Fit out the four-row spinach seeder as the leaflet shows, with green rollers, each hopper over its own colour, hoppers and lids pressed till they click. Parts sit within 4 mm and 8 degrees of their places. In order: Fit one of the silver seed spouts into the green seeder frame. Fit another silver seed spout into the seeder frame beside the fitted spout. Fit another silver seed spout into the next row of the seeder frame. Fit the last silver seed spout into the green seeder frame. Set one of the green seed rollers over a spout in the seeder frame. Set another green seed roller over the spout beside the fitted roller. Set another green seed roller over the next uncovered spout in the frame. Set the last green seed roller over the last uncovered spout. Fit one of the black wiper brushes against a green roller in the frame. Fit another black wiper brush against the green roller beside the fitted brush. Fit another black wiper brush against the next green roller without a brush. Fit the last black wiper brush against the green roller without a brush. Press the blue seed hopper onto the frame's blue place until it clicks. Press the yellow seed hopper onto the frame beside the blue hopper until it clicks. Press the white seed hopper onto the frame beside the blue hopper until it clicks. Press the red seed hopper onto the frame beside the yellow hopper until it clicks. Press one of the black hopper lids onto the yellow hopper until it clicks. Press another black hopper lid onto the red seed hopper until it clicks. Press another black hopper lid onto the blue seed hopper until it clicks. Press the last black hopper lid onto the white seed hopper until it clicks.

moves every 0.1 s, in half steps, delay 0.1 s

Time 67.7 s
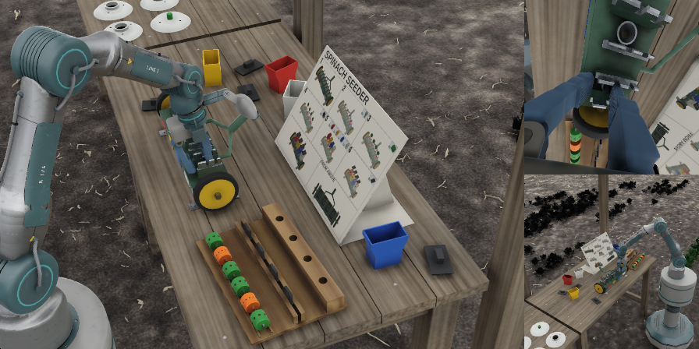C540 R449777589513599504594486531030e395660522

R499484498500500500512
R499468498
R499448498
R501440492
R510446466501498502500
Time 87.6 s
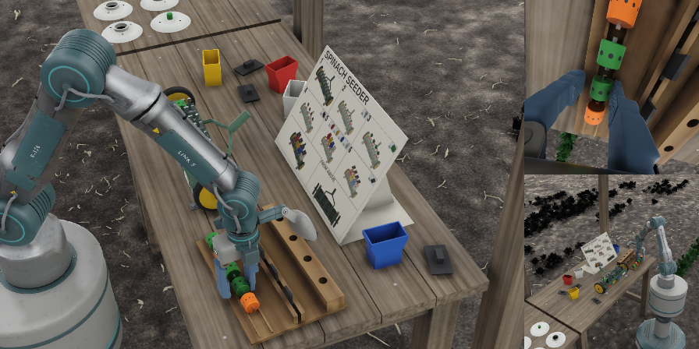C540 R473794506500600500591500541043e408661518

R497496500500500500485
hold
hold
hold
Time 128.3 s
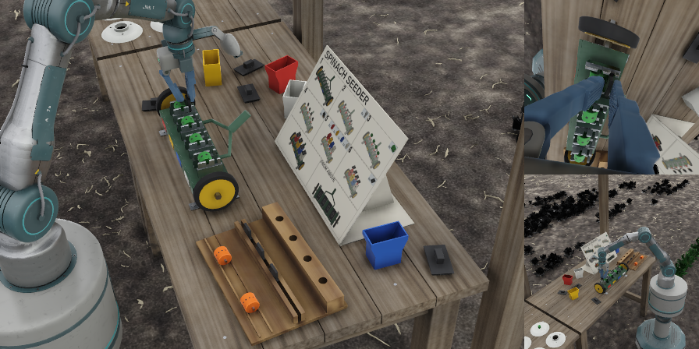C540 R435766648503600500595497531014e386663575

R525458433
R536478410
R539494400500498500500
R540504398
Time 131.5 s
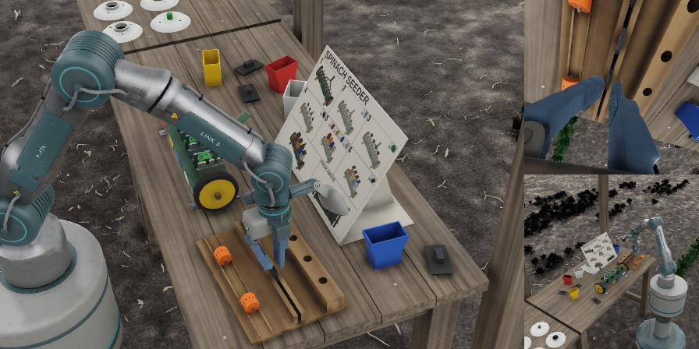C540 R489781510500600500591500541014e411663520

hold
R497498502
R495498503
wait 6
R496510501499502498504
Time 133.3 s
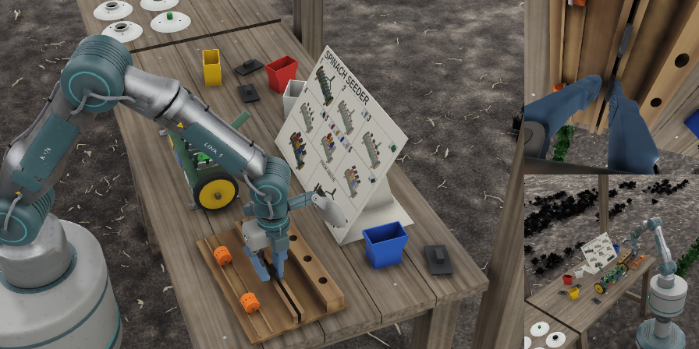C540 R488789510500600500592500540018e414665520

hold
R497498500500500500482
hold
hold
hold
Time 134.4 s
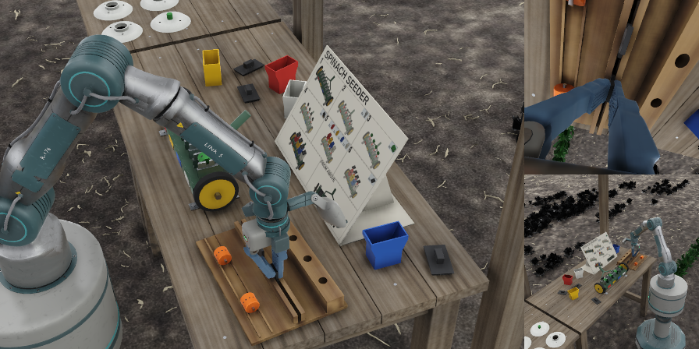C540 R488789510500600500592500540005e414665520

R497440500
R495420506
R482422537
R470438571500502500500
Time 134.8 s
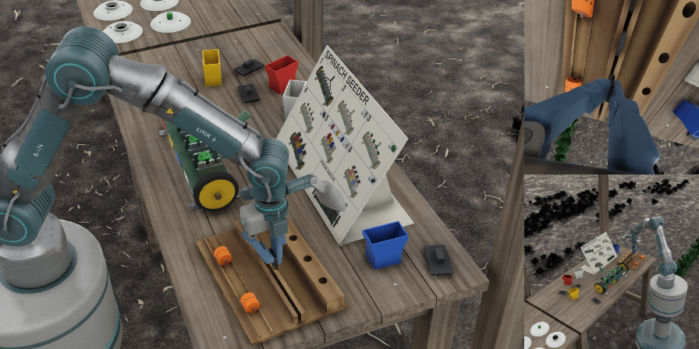C540 R487776511501600500592500540005e409661520

R462448591
R460452595503502500500
R458458596503502500500
R457464597
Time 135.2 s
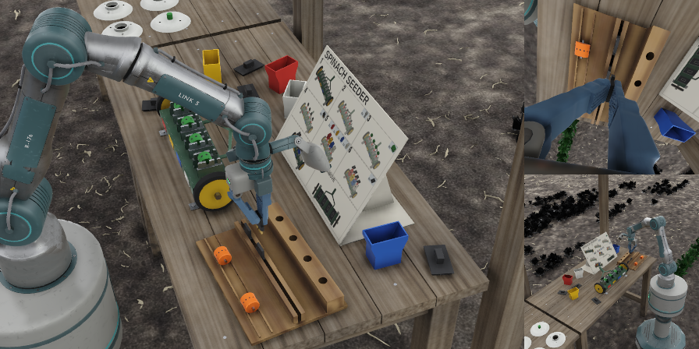C540 R480766530501600500592499539005e398655527

R456470600503502500500
R456474600503502500500
R456480600
R456484603500502500500
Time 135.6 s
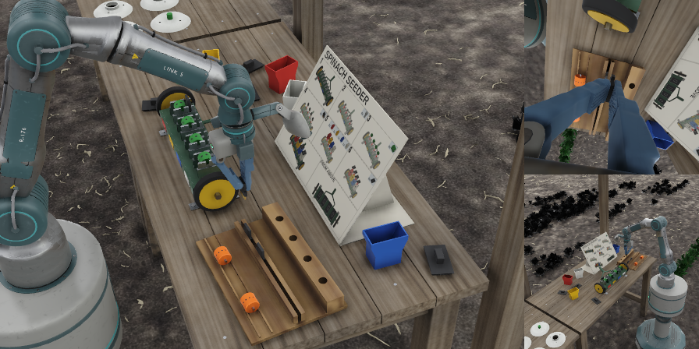C540 R471760551501600500593499537005e389652533

R457488605
R457490605503502500500
R456490603503502500500
R456490603503504500500
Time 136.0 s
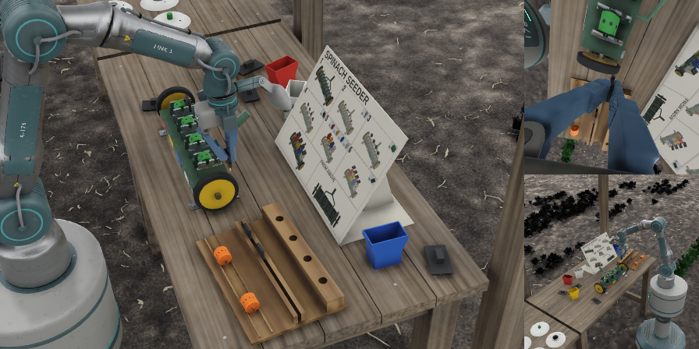C540 R463758573501600499593499536005e385651539

R456490603
R456490603
R456490603503502500500
R457490605
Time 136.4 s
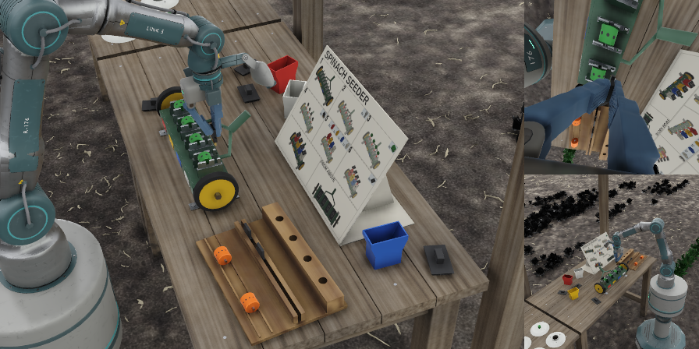C540 R454756595502600500594499534005e383651545

R456494603502502499500
R457500602
R462514594503502500500
R466526583
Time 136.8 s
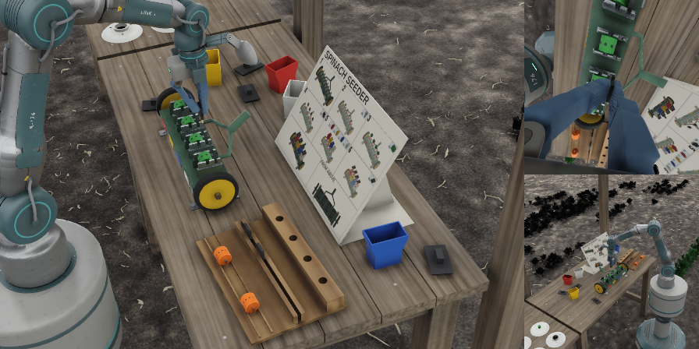C540 R445755618502600500594498533005e382653554

R475530557
R486522535502502499500
R492510513
hold
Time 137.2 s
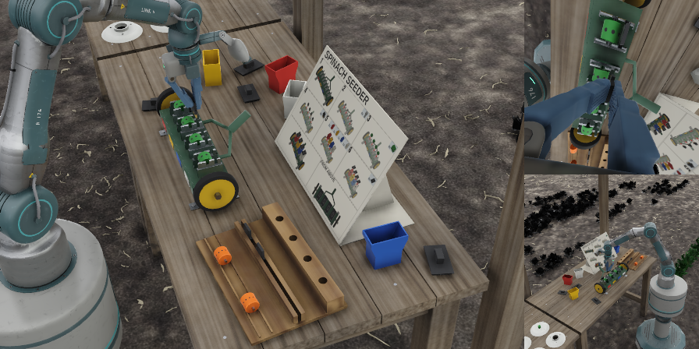C540 R441761629502600500595498531005e384657562

R500498497
hold
hold
hold
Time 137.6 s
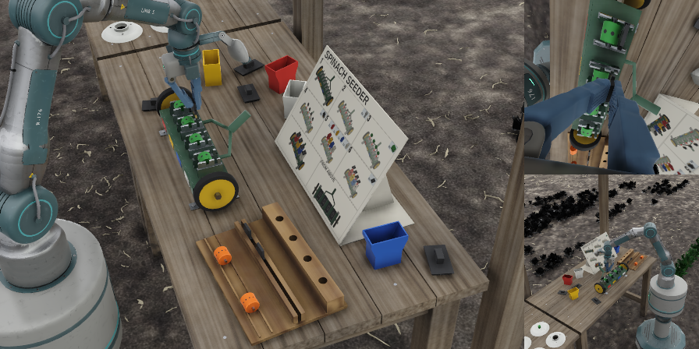C540 R441761629502600501595497531005e384657562

R499498496
R501498494
hold
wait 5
R499508498
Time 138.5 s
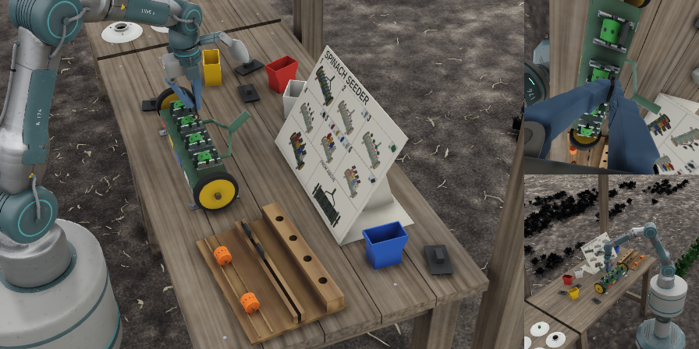C540 R441761629502600501595497531005e384657562

R497516500
R497522500
R499522498
R500522497
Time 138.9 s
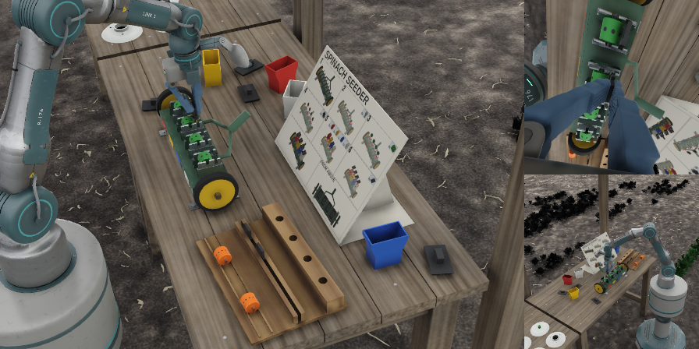C540 R441765629502600501595497531005e385658563

R500522497
R499520498
R499516498
hold
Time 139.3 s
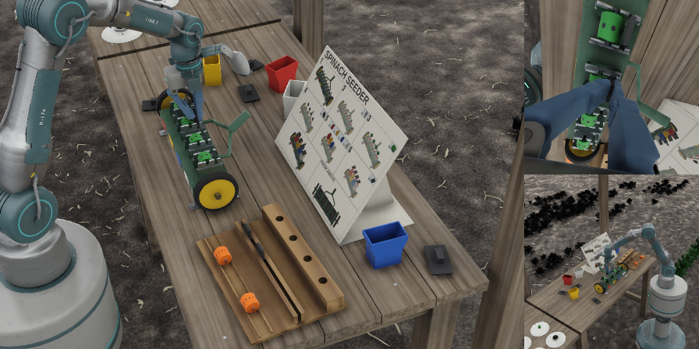C540 R441770629502600501595498531005e386659565

R499500498
hold
hold
R499498498498500501510
R499498498498500501508
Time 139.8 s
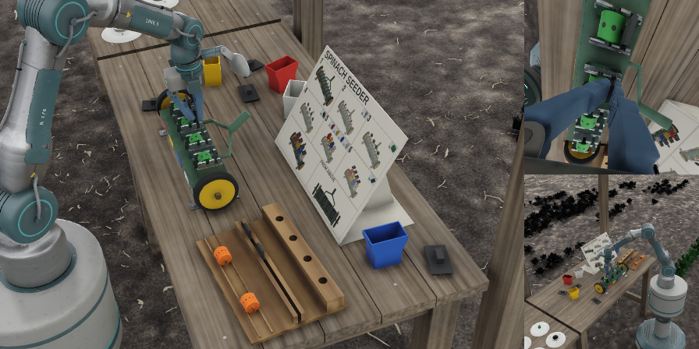C540 R441771629502600501595498531005e387659565

hold
hold
hold
hold
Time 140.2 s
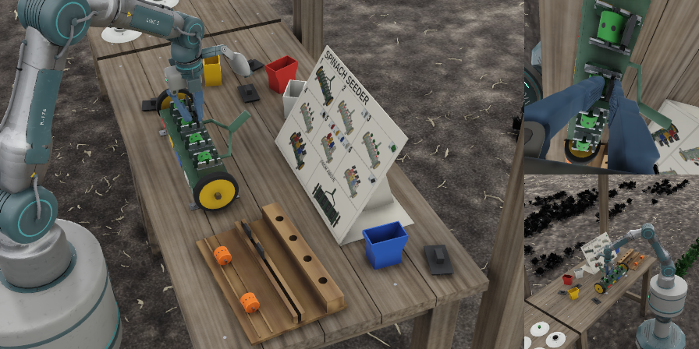C540 R441771629502600500595498531014e387659565

hold
hold
R500490497
R502476499
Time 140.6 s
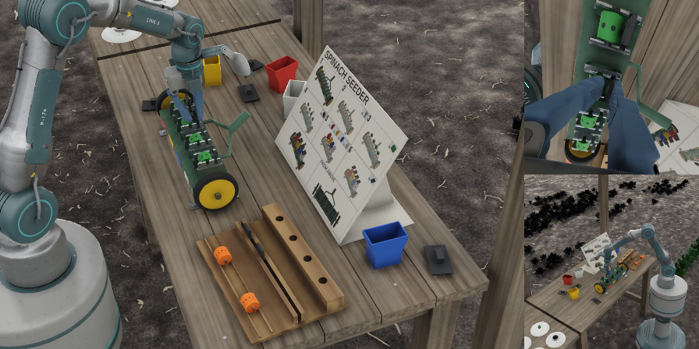C540 R441771629502600500595498532014e387659566

R502454499
R503440493
R513444466502498499500
R524462434
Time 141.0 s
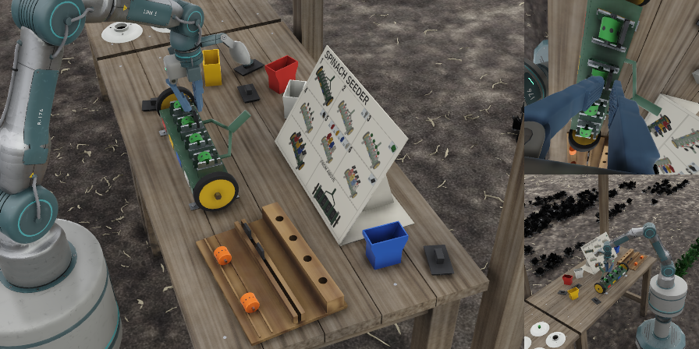C540 R442761628502600500595498532014e385657563

R533482412500498500500
R539496403498498501500
R539508400498498501500
R538516399500498500500
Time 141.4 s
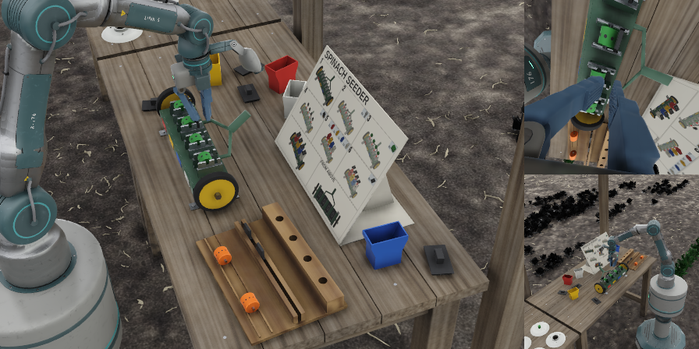C540 R449758610502600500594498533014e384654553

R537518400500498500500
R538516402
R538518402497496500500
R538518402
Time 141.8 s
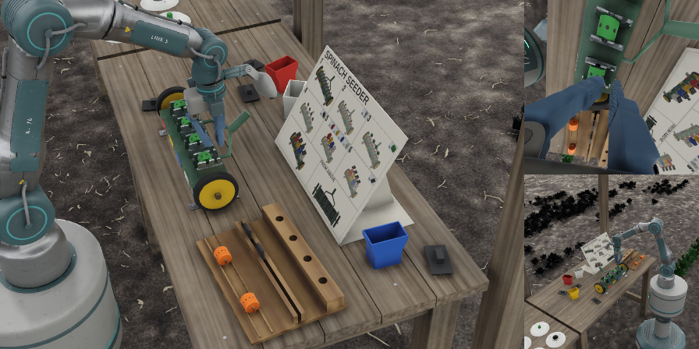C540 R457763588501600501594499535014e385652546

R538518402
R539516400499498498500
R539516400
R537518400498498501500
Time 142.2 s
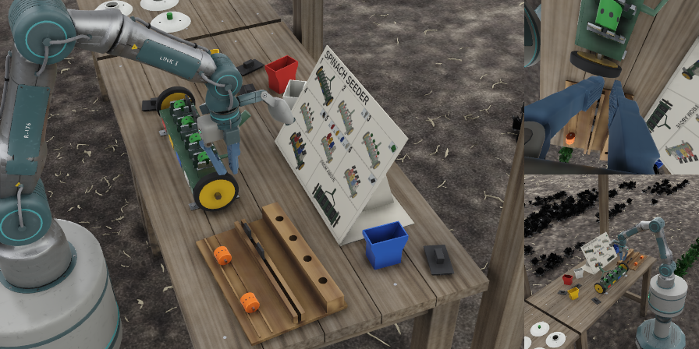C540 R466767567501600501593499537014e388652540

R536518403498498501500
R538518402497496500500
R536520403
R536526406
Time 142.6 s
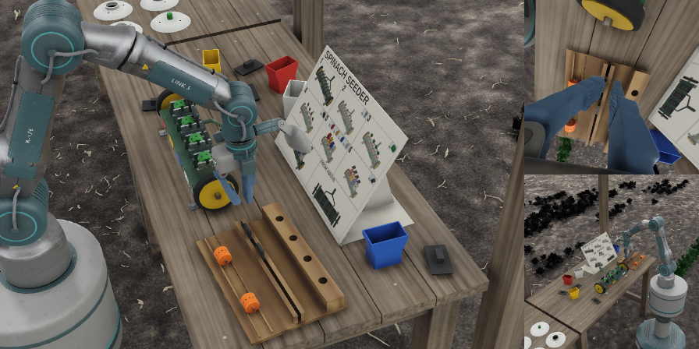C540 R473771546500600501592500539014e394654534

R534532414499498498500
R528536426
R519532447497498500500
R511522467
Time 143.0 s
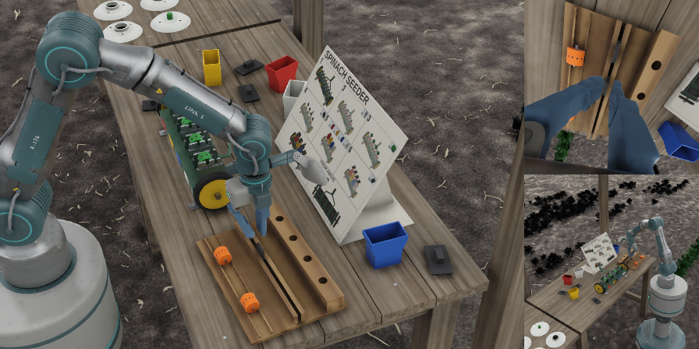C540 R480778529500600501592500540014e403658528

R505510487
hold
hold
hold
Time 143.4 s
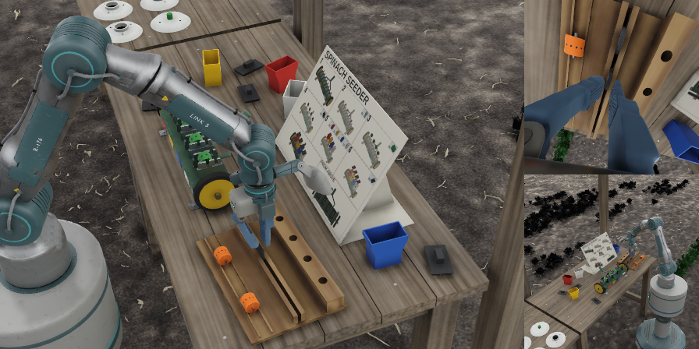C540 R482781526500600500591500540014e406659527

hold
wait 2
R495496503
hold
hold
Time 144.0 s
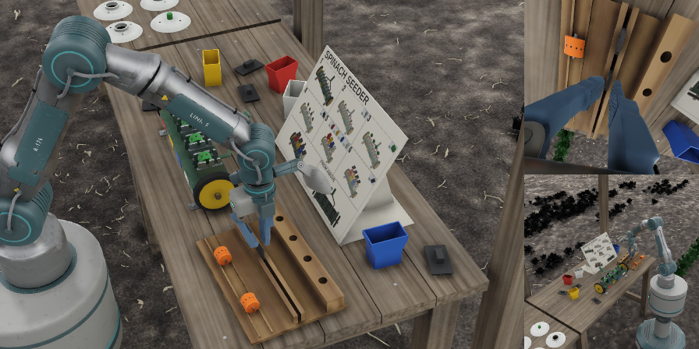C540 R481781526500600500591500540014e405659527

hold
hold
R497498500
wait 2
R497510500500500500504
R499522498
R499532498
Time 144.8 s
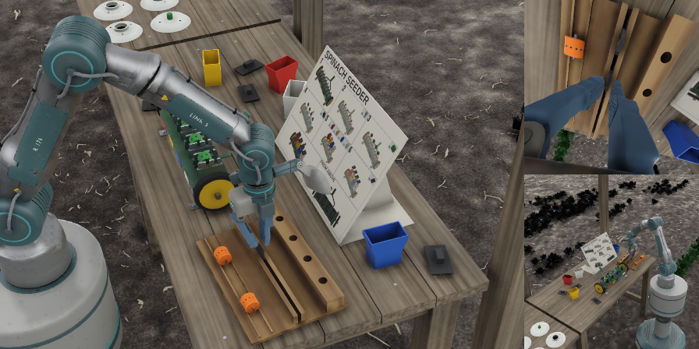C540 R481782526500600500591500540014e406659527

R497530500
R494522499
R492514499
hold
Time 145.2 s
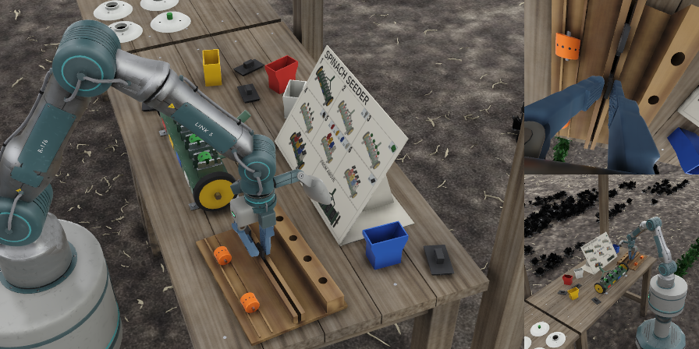C540 R481788526500600500591500540018e409661527

R496500501
hold
hold
hold
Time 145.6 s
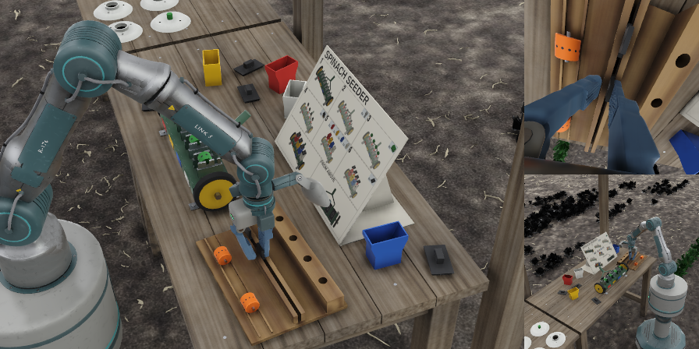C540 R481789526500600500591500540018e410662527

hold
R497496500500500500482
hold
hold
hold
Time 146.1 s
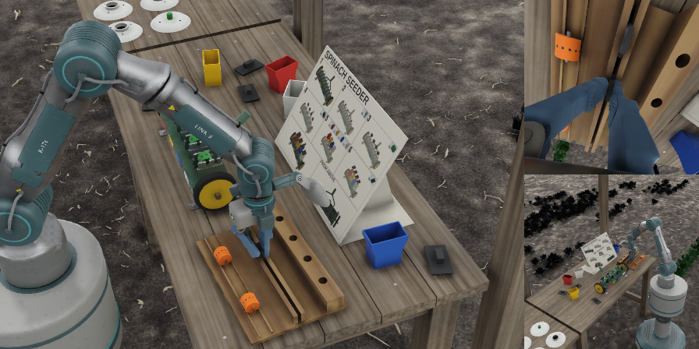C540 R481789526500600500591500540005e410662527

R497498500
hold
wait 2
R497486500
R497468500
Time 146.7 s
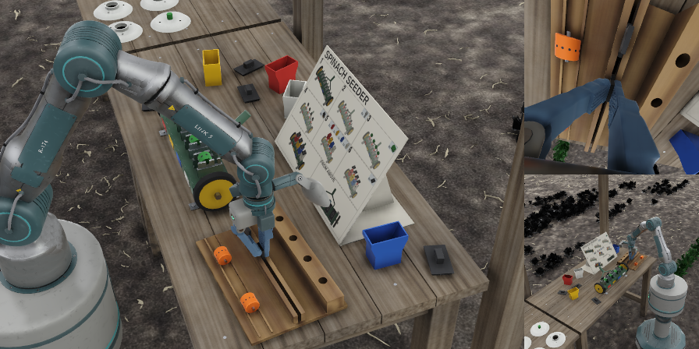C540 R481789526500600500591500540005e410662527

R498440501
R495420506
R484422536502502499500
R470438568
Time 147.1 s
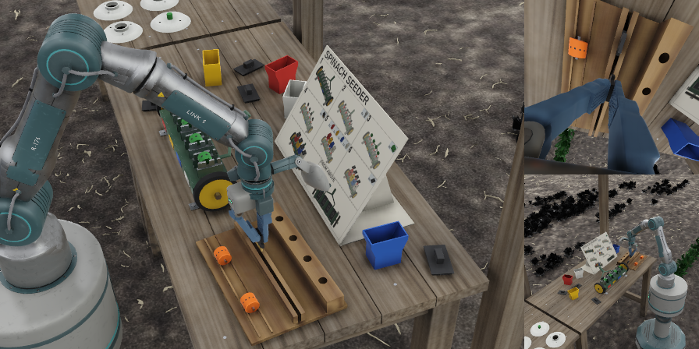C540 R480776527500600500592500540005e404658527

R463448588500502500500
R460452592500502500500
R459456594500504500500
R457462595503504500500
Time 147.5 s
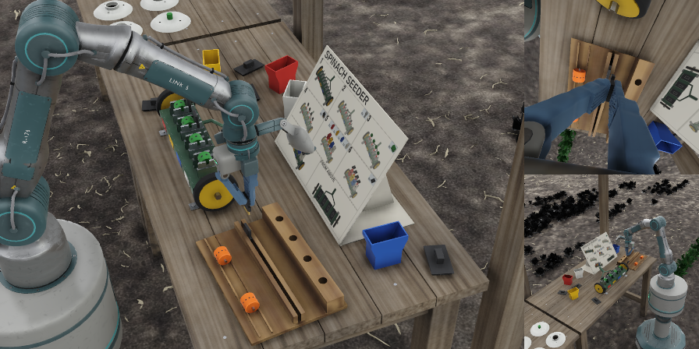C540 R473766545501600499592499538005e393653532

R457466597503502500500
R456470600503502500500
R457476602
R456480600503504500500
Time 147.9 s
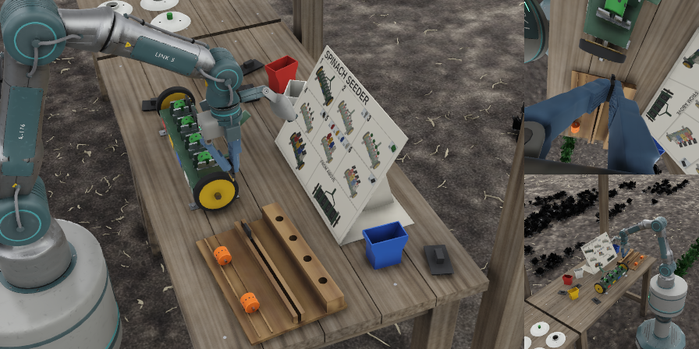C540 R465759566501600500593499536005e385651537

R456482600
R455484601502502499500
R456490603500502500500
R457496602501504502500
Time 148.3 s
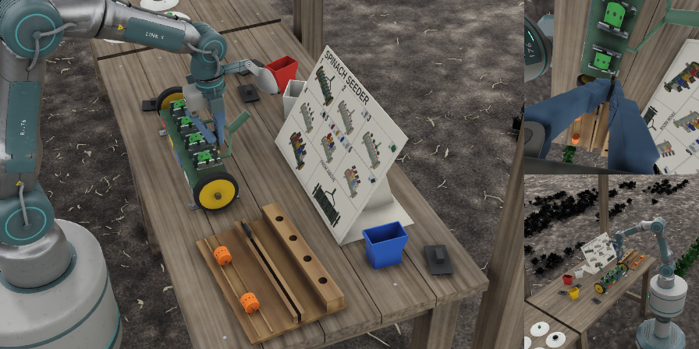C540 R456756588502600500594498534005e382651542

R460512592503504500500
R464524580
R475528557
R486522535
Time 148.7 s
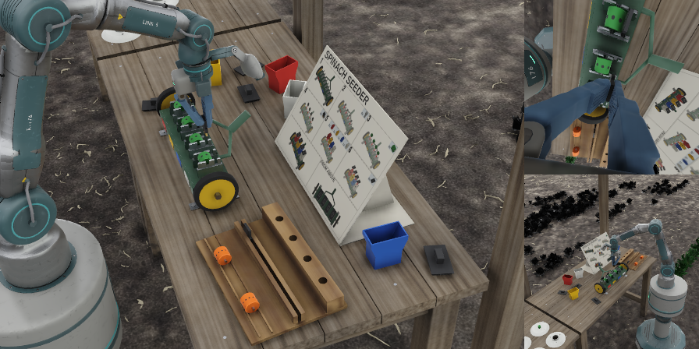C540 R448759607502600500595498532005e382652550

R493512515
hold
hold
R499498498500502500500
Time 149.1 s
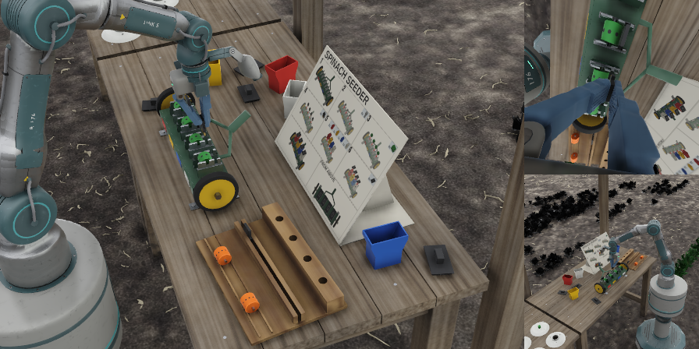C540 R447761610502600501595498532005e383653553

R499498498
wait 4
R499498496
hold
hold
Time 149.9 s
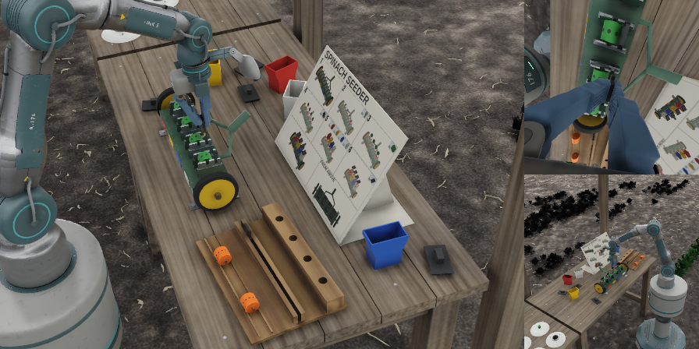C540 R447761610502600500595498532005e384653553

hold
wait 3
R499508498
R499518498
R499522498
